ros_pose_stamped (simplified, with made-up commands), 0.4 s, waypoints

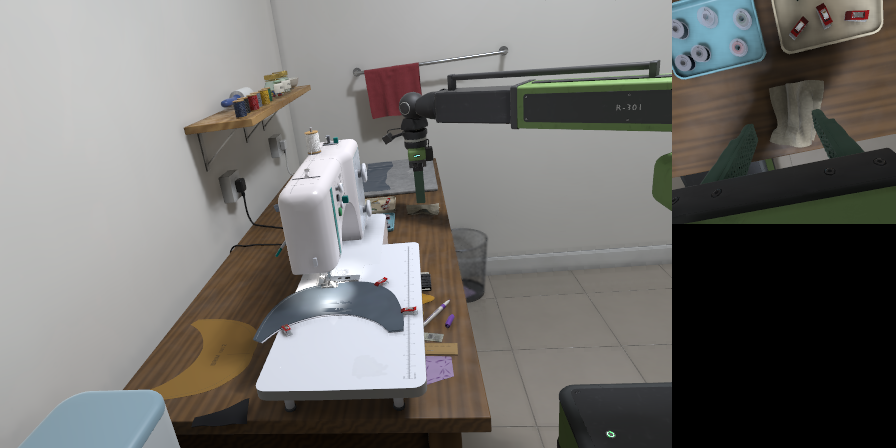R 608 -436 799, 0 0 -100, 1 -100 0, 70. Camera 602 919 1253, 18 -92 -35, -98 -14 -15
pose: {position: {x: 0.6077, y: -0.4357, z: 0.7994}, orientation: {x: 1.000, y: 0.003, z: -0.001, w: 0.001}}
gripper: {position: 0.0699}

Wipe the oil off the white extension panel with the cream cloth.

pose: {position: {x: 0.6075, y: -0.4357, z: 0.8423}, orientation: {x: 1.000, y: 0.003, z: -0.001, w: 0.001}}
